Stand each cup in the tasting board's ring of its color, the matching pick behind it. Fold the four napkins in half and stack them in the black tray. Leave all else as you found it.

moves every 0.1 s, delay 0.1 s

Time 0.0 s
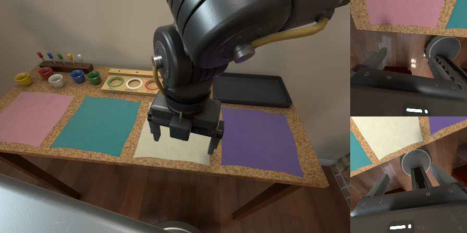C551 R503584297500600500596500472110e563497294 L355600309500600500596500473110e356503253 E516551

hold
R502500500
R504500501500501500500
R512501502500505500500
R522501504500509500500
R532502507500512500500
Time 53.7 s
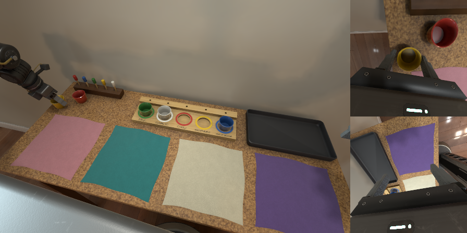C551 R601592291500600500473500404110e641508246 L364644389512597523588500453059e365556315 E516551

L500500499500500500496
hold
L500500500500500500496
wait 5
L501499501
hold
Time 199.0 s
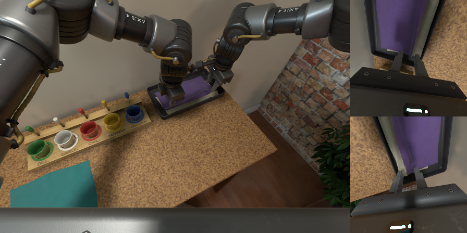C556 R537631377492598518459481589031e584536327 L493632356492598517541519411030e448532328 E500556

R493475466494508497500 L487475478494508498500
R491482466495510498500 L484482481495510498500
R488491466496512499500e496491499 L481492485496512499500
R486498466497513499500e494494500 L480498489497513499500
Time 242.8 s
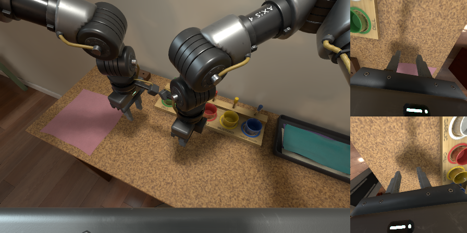C556 R507621309500600500548500588042e560528328 L464621333500600500452500412042e412520324 E500556

B500500569
B500500565
B500500559
B500500553
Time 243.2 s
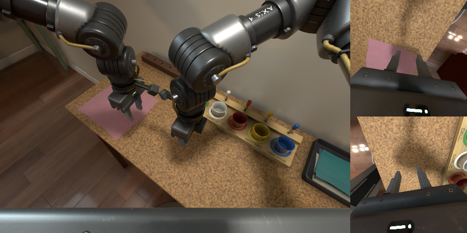C556 R507621309500600500548500588042e557528329 L464621333500600500452500412042e410520322 E500556

L501500499 B500500547
R501500500 B500500540
L501500500 B500500534
B500500526
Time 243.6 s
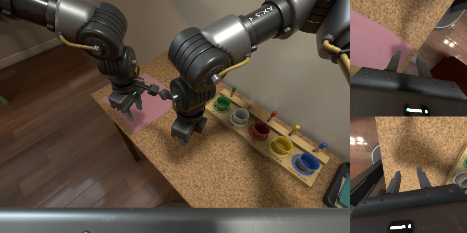C556 R507621309500600500548500588042e559528329 L464621333500600500452500412042e411520323 E500556

L501500500 B500500518
R502500499 L502500500 B500500511
B502500504
B512500500
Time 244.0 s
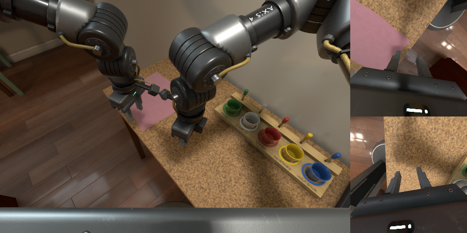C556 R507621309500600500548500588042e560528328 L465621333500600500452500413042e412520324 E500556

B525500499
R500501504 B532500500
B528500500
B515500500
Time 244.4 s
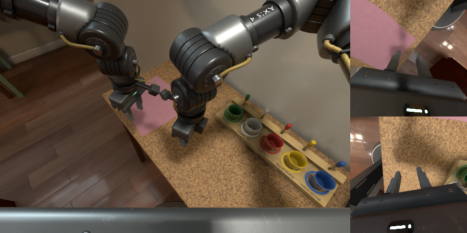C556 R507621310500600500548500588042e560528329 L465621333500600500452500412042e412520325 E500556

hold
hold
hold
hold
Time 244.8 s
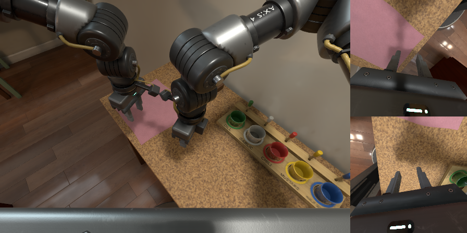C556 R508621308500600499548501588042e560527326 L465621332500600500452500413042e412519322 E500556

hold
hold
hold
hold
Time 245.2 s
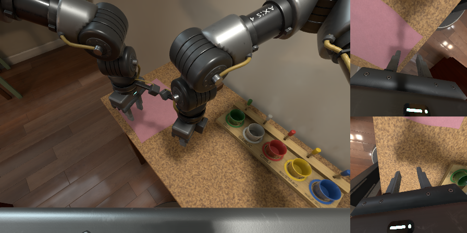C556 R508621309500600500548501588042e560527327 L465621333500600500452500412042e412520323 E500556

hold
hold
R497502506500502500500 L499502509500502500500
R494504512500504500500 L497504517500504500500
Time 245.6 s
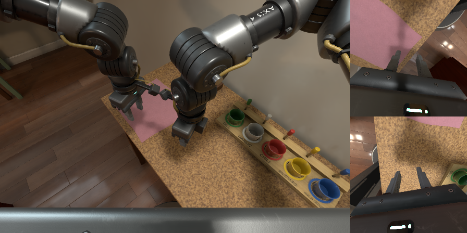C556 R507621310500600500548500588042e560528329 L465621333500600500452500412042e412520325 E500556

R489506518500506499500 L495506527500506500500
R485507524500509499500 L493507536500508500500
R482508528500510500500 L492508543500510500500
R482509531500510501500 L492509545500511500500
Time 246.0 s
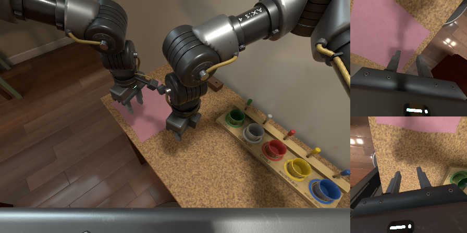C556 R503623316501600500556500583042e557530329 L463623343500600500445500417042e413522325 E500556

R482509531500511501500 L492509545501511500500e514507505
R482509530501511500500 L493509544501511500500
R481508529501511500500 L493508544501511500500e517516507
R481509529501510500500 L493509542501510500500e518522508
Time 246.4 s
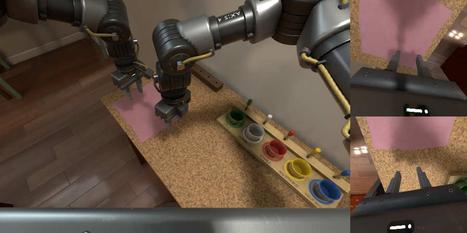C556 R496627328500600499567500574042e552534328 L460627361500600500432500426042e418526327 E500556

R483512527500509500500 L495512537501508500500e516524507
R487516522500507500500 L496516530500507500500e517524506
R491520515501504501500 L498521520500505500500e514524505
R495523509501502501500 L499523512e511525504
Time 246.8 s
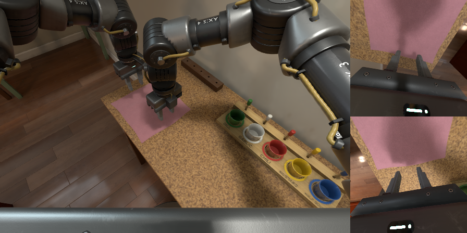C556 R490632339501600499576500565042e545539328 L458631376500600499424500435042e425535330 E500556

R498519505501502500500 L500520506501501501500e506521503
R499513503 L500513504e503515502
R499506501 L500507502
hold
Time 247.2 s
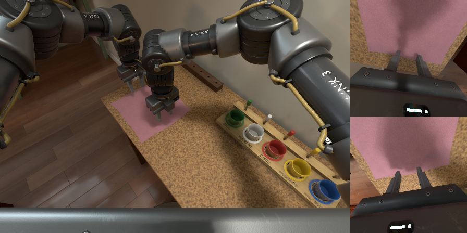C556 R488639342500600500578500562042e542545328 L457639380500600500422500437042e429544331 E500556

R500500499
hold
hold
hold
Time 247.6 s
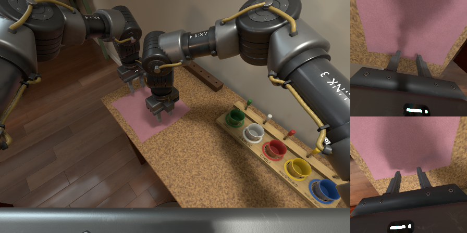C556 R488640342500600500578500563042e542545328 L457640380500600500422500437042e429545331 E500556

hold
L500499500
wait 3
R500503500 L500504499
R499507500 L500507499
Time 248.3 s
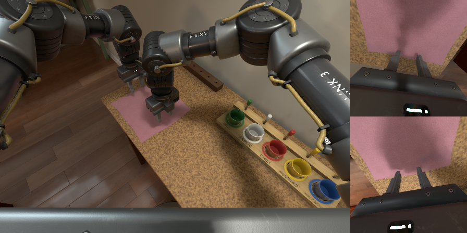C556 R488640342500600500578500563042e542545328 L457640380500600500422500437042e429544331 E500556

R499511500 L500511499
R499513500 L500513499
R500512500 L500512499
R500509500 L501509499
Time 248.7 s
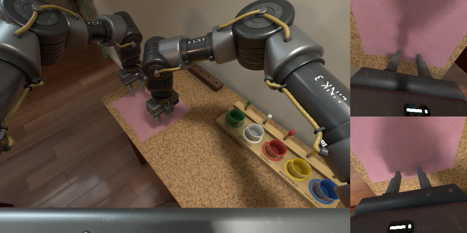C556 R488644342500600500578500563042e541548328 L457644380500600500422499437042e429547331 E500556

R500507500 L501508499
R500507499 L500507499
R500506499 L500505500
R500504500 L500503501
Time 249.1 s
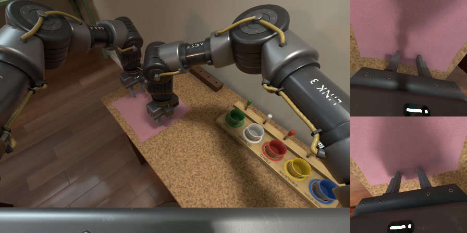C556 R488648342500600500578500563042e540550328 L457648380500600500422500437042e429550332 E500556

L500502500500500500497
R500501500500500500497
hold
hold
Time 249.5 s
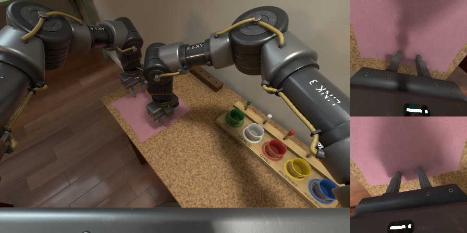C556 R488648342500600500578500563042e540551328 L457648380500600500422500437039e429550332 E500556

hold
hold
hold
R500501501500500500495 L500502500500500500495
hold
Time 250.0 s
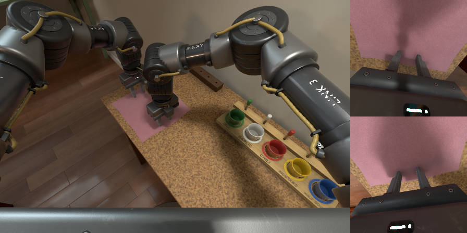C556 R488648342500600500578500563034e540551328 L457648380500600500422500437039e429550332 E500556

hold
hold
R501501501500500500493 L499502500499500500493
hold
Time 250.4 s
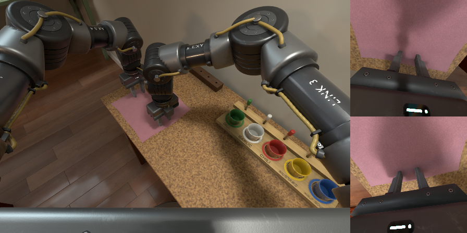C556 R488648342500600500578500562028e540551328 L457648380500600500422500437028e429550332 E500556

R500501500 L500502500500500500500
hold
R500501500500500500493 L499502500500500500493
hold
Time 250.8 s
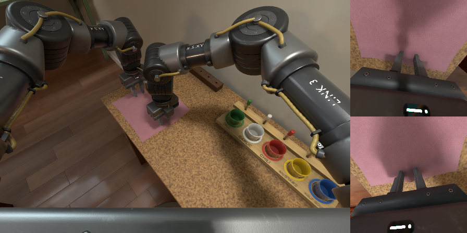C556 R488648342500600500578500562021e540551328 L457648380500600500422500437021e429550332 E500556

hold
hold
R500501500500500500493 L500502500500500500493
hold
L500502500500500500497
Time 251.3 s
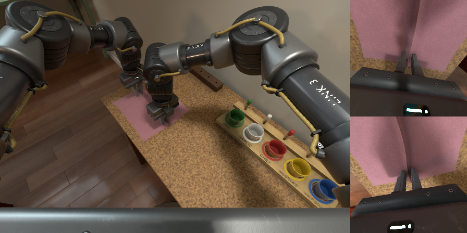C556 R488648342500600500578500562014e540551328 L457648380500600500422500437014e429550332 E500556

hold
R501501501500500500495 L500502500500500500497
hold
R500501500500500500497 L500502500499500500497
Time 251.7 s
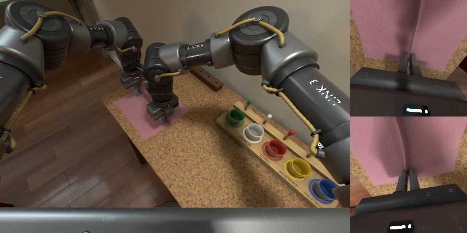C556 R488648342500600500578500562008e540551328 L457648380500600500422500437008e429550332 E500556

hold
R500501500
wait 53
R500500500 L499500500
R500498500 L499499500
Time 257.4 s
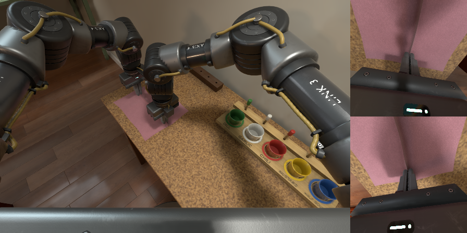C556 R488648342500600500578500562002e540551328 L457648380500600500422500437002e430550332 E500556

R500495500 L500496500
R500492500e500491500 L500493500
R501490500 L500489500
R501488500 L500487500
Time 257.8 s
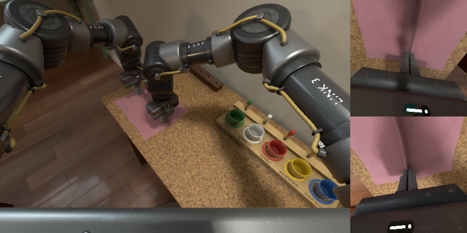C556 R488646342500600500578500562002e541549328 L457646380500600499422500437002e429549331 E500556

R500486500 L500486500
R500485500 L500485500
R500482500 L500482500
R500480500 L500480500
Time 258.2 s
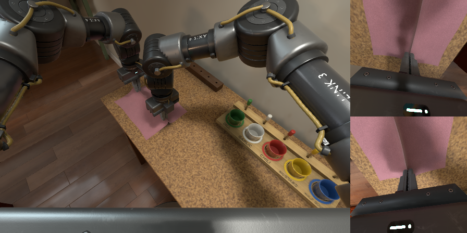C556 R488642342500600500578500562002e541545328 L457642380500600500422500437002e428545331 E500556

R500478499 L501478500
R500478499 L501478500
R500478500 L500478499
R501479500 L500479500
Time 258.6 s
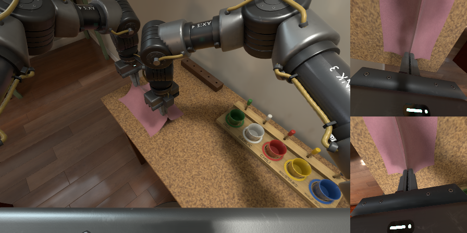C556 R488632342500600500578500562002e543540328 L457632380500600500422500437002e427540331 E500556

R500479500 L500479500
R500479499e500482497 L500478500
R500478499 L500478500
R500478500e499478495 L500478499
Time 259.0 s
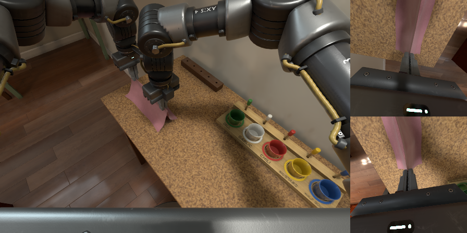C556 R488624342500600500578500562002e543534327 L457624380500600500422500437002e426534330 E500556

R500478500e499476494 L500478499
R501479499e500477494 L500479499
R504482496500497500500e505485497 L501482494500498500500
R509487494500495500500e510489499 L502487488500495500500
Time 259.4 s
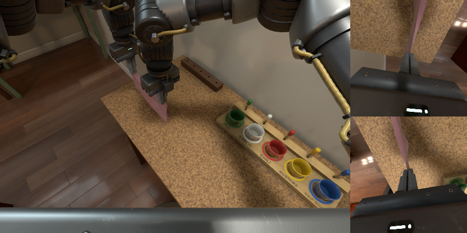C556 R488616342500600500578500562002e543524325 L457616380500600500422500437002e426528329 E500556

R514492490499492500500 L503492481500491500500
R517495488499490500500 L504495476500489500500
R519497487500488500500 L505496473500489500500e483492495
R519497487500488499500 L506497472500489500500e486489494
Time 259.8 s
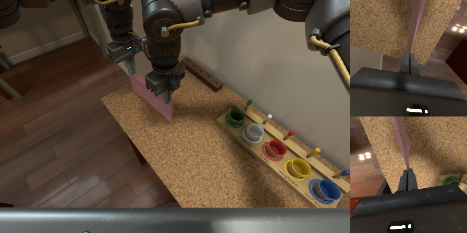C556 R493611338500600500571501570002e549521325 L459611373500600500429500429002e420525327 E500556

R519497487500488499500 L506497472500488500500e488488494
R518497487500488500500 L506497472499488500500e489491495
R518498487500488500500 L506498471499488500500
R517498488499489500500 L507498471499489500500
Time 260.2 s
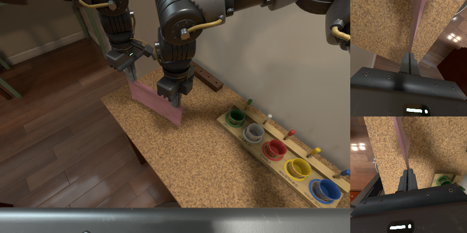C556 R499610334500600500560500580002e557518325 L460610363500600501440500420002e415521325 E500556

R517497489499489500500 L507498471500489500500e493494496
R516497488499488500500 L507497471500489500500e497489495
R516497488500488500500 L507497470499488500500e498490496
R516497488500488500500 L508497470499488500500
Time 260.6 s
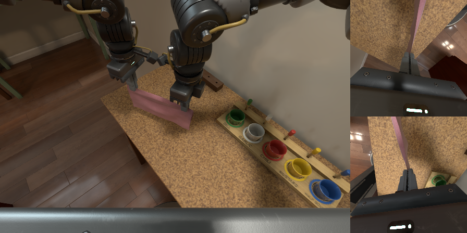C556 R507609328500600500544500590002e564516324 L464609350500600501455501411002e412518323 E500556

R516498489500489499500 L509498471500488500500
R515498489500489499500 L509498471500488500500
R515497489500488500500 L509497470499488500500
R514497489499488500500 L510497470499489500500
